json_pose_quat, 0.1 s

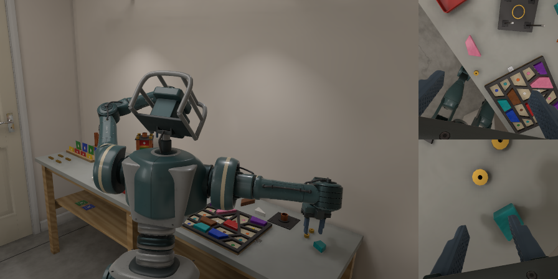R 312 -555 62, -1 1 -100, 28 -96 -1, 52. L 477 149 374, 0 0 -100, 35 -94 0, 110. Base. Camera -940 -361 764, 94 21 -26, 22 -97 4
{"right": {"position": [0.312, -0.555, 0.062], "rotation": [0.006, -0.990, -0.139, 0.002], "gripper": 0.052}, "left": {"position": [0.477, 0.149, 0.374], "rotation": [0.002, 0.984, 0.180, -0.002], "gripper": 0.110}, "base": [0.000, 0.000, 0.000]}

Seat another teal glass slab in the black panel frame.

{"right": {"position": [0.302, -0.582, 0.056], "rotation": [0.005, -0.965, -0.264, 0.003]}}
